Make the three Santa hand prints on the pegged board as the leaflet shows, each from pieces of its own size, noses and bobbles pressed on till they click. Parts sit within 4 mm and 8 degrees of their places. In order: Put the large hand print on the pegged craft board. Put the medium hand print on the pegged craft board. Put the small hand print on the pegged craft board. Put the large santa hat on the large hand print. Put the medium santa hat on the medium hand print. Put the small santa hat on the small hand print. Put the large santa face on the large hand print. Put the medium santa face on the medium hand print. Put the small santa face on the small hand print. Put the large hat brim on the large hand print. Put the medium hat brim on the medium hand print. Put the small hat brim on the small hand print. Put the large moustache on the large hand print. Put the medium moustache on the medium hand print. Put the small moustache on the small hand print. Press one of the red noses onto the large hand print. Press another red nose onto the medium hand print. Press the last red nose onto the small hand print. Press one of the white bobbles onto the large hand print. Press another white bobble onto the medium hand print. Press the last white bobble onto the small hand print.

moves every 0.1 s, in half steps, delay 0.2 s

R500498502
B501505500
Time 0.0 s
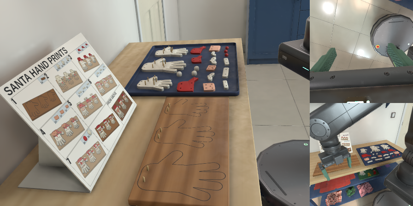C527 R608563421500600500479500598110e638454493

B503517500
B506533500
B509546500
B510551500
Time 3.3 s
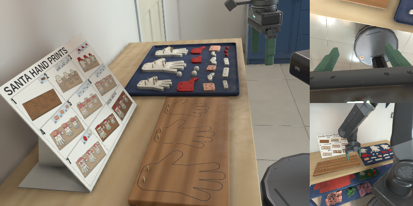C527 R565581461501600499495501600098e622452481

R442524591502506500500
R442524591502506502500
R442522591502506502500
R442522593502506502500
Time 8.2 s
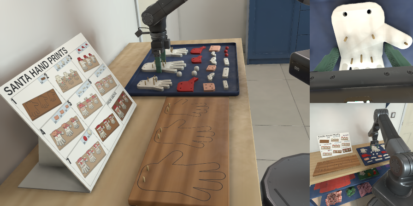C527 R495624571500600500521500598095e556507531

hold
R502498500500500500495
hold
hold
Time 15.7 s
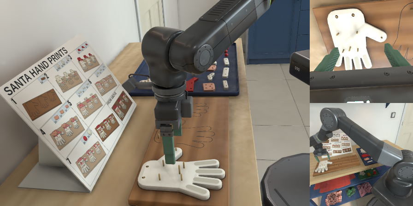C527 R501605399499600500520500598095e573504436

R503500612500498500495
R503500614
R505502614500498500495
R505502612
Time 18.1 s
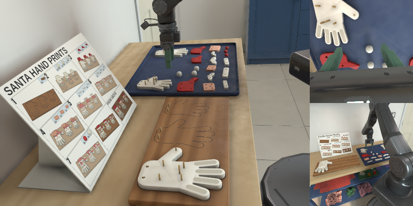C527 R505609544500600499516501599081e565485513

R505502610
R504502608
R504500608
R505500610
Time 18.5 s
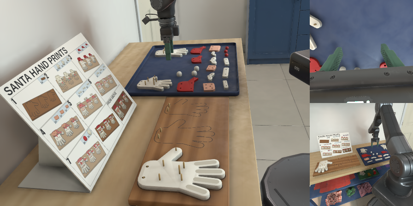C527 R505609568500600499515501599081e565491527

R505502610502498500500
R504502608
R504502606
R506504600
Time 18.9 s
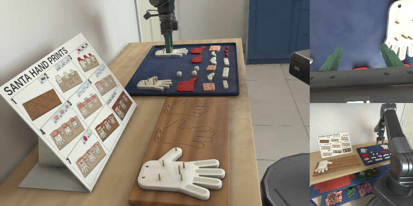C527 R506610592501600500514500599081e564499540

R504508588
R503512562
R502516536
R502510516500498502500
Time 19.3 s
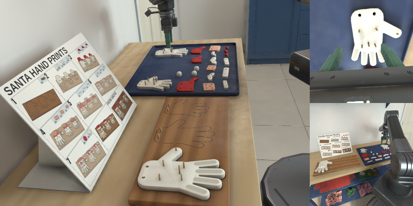C527 R507612613501600500514500599081e564510552

hold
hold
hold
hold
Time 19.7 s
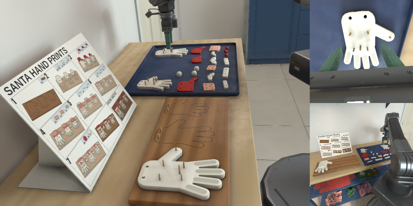C527 R507614616500600499513501599081e564515555

hold
R504496496
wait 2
R502498498
hold
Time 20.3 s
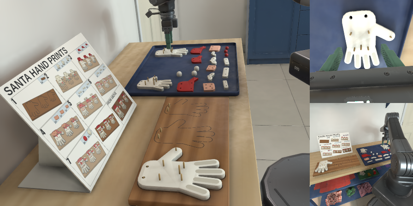C527 R507614616500600500513500599081e564514555

hold
R502510498
R504522498
R502532498
R502534498
R502532498
R502524498
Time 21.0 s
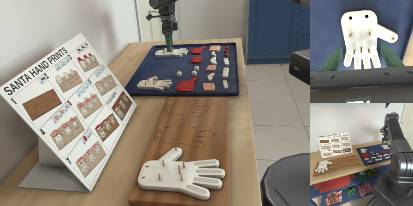C527 R507617616500600500513500599081e564516556

R502512498
hold
hold
R502498500500500500495
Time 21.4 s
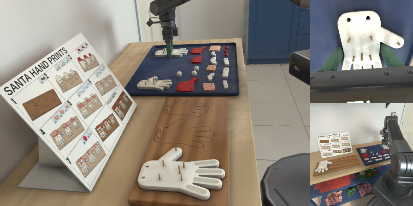C527 R507624615500600500513500599081e562520556

hold
hold
hold
R502496498500500500495
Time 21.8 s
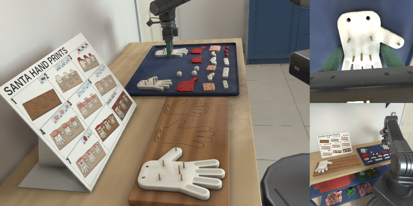C527 R507624615500600499513501599081e562520556

hold
R502496500500500500495
hold
hold
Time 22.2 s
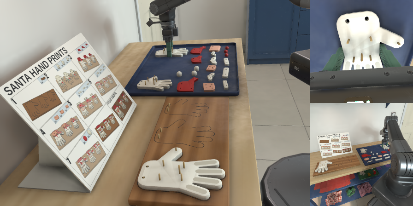C527 R507624615500600499513501599073e562520556

R502498498
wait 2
R503484488
R503474471
R501470441
R502476415502502500500
R502480399
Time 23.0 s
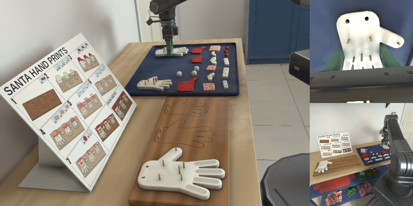C527 R507621613500600499513501599073e563516555

R504484391500502500500
R503486387
R501488387498502500500
R501488387
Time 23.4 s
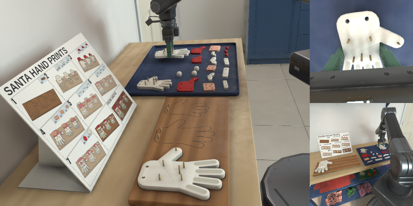C527 R507618595500600501514499599073e563503543

R503488387
R503486387500502500500
R503486387
R501488387500502500500
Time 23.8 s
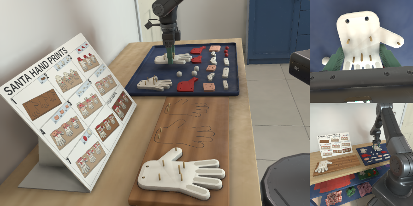C527 R507616571500600500516500599073e563494529

R501490387
R501490387498502500500
R503490387
R503492387500502500500
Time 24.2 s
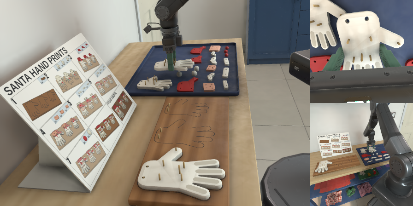C527 R507614543500600500517500599073e564488515

R503492387
R503494387
R501496387498502500500
R501496387
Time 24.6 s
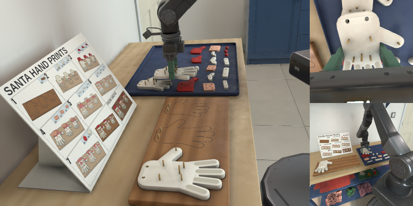C527 R507612519500600500519500598073e565484500

R501496387500502500500
R503496387500502500500
R503498387
R501498389498502500500
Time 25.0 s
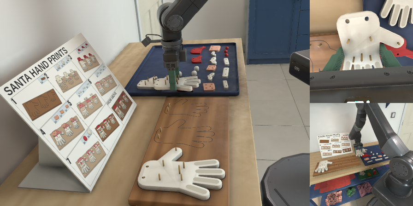C527 R506612494500600500520500598073e567483486

R501498389
R501496389
R503496389500502500500
R501498389
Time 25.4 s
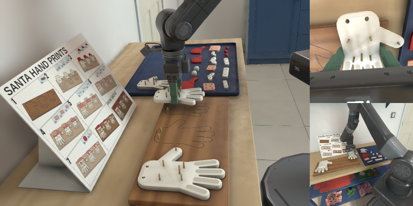C527 R506612470500600500522500598073e569484473

R502498391
R502502397498502500500
R502504409
R501510436
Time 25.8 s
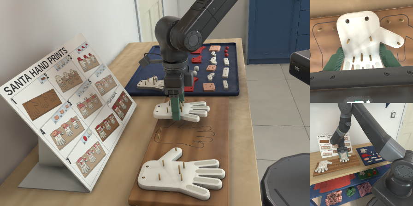C527 R506612446500600501522499597073e571488460

R502512462
R502508484
hold
hold
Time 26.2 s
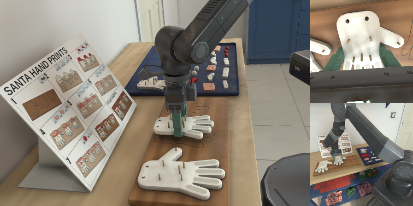C527 R506614431500600500523500597073e571492451

hold
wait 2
R500498504
hold
R500498504
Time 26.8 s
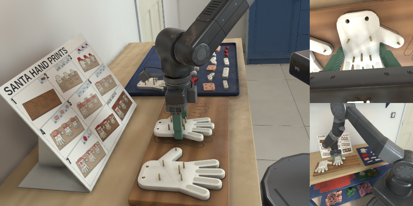C527 R506615430500600500523500597073e571493451

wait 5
R502500502
R504506502
R504512502
R502514502
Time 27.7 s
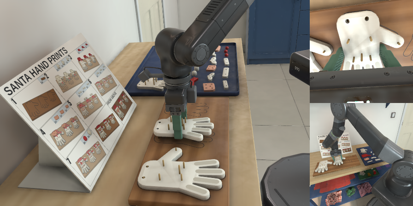C527 R506615430500600500523500597073e571493451

R500514502
R502512502
R502506502
hold
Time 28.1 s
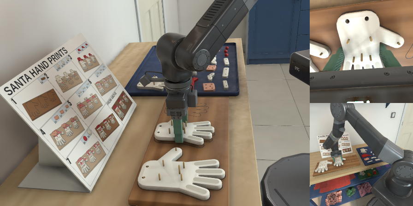C527 R507618430500600500523500597073e570495451

R502498502
hold
R502500502500502500510
R502498502500502500507
hold
R502498502
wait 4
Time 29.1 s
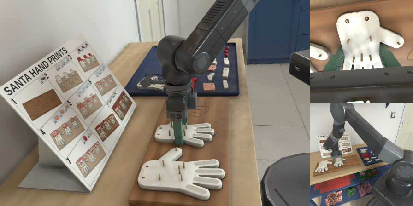C527 R507620430500600500524500597073e569495450

R500496502
R500482502
R500462502
R502444502
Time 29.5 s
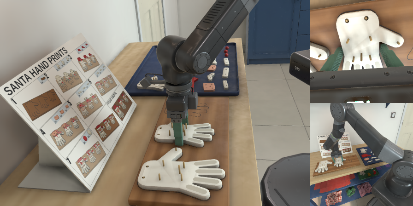C527 R507620430500600500524500597080e569495450

R500436504500500500495
R495442525
R488454550
R481474579
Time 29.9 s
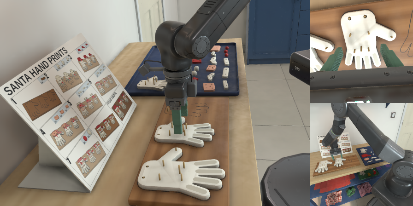C527 R507609431500600500524500597080e573489453

R477494599500502500495
R476504609500502500495
R476506609
R474508610
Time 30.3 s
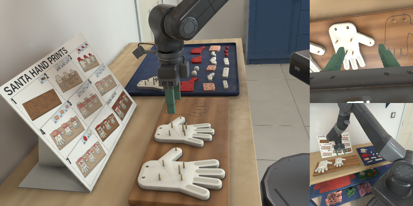C527 R503603446500600500525500597071e572485462

R474508610502502500500
R474508610
R474508610500502502500
R474508610500502502500
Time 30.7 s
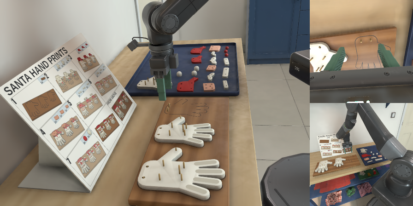C527 R497605470501600500525500597070e567486474

R472508608
R468508606502502500500
R466508607
R460508603500502500500
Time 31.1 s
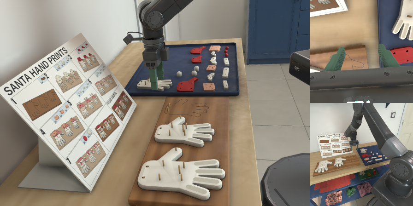C527 R492607491500600500526500596070e562489486

R455506600
R454510592500502502500
R457512579
R468516556502502500500
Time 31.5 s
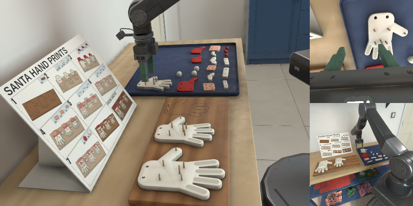C527 R482609516500600499528500596070e555496499

R482518532
R493512513
hold
hold
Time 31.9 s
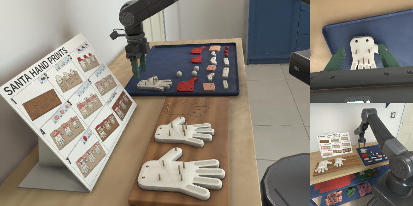C527 R475613529501600500529500596070e550506506

R502498498
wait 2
R502498498
R502498496
hold
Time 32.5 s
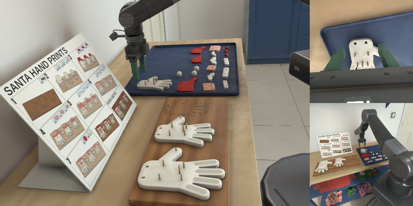C527 R474614530500600500529500596070e550506506

hold
hold
R504508500
R502520500
R502532500
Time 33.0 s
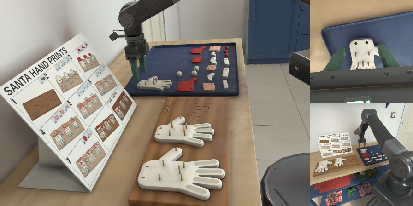C527 R474614529500600500529500596070e550506506

R502536498
R502532498
R502524498
R502512500
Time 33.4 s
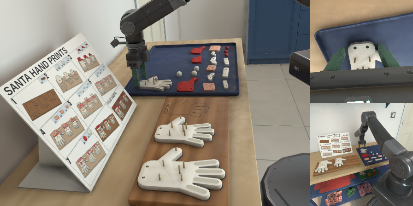C527 R475621529500600500529500596070e548510506

hold
hold
R502498500500500500495
hold
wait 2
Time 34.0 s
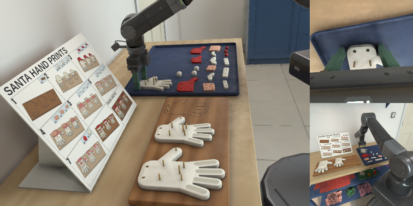C527 R475624529500600500529500596070e547512506

R502498498500500500495
hold
R502498498500500502495
hold
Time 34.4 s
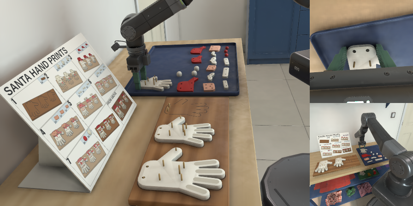C527 R475624529501600500529500596061e547512506

hold
hold
R505486493
R510476483
R524470461
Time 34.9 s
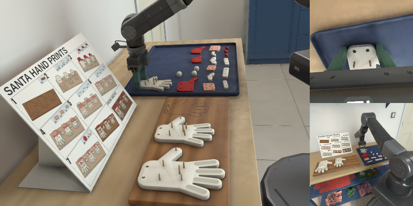C527 R475624529500600500529500596061e547512506

R535472440500498498500
R543476423500496498500
R546482414500496500500
R546484408500496500500
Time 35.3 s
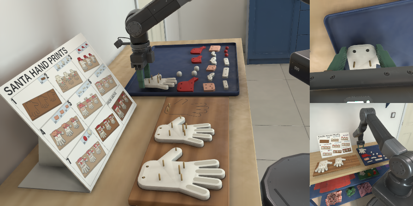C527 R480618520500600500528500596061e551504502

R544484406500496498500
R540486407500496498500
R538486407498496500500
R536488407498496500500
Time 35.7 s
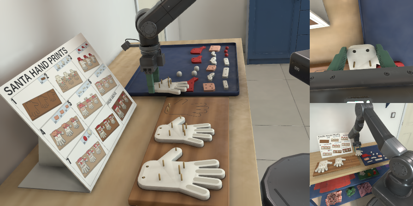C527 R489615500500600500525500597061e557495491

R534488410500496498500
R531492416500496498500
R528496426500496500500
R522504447
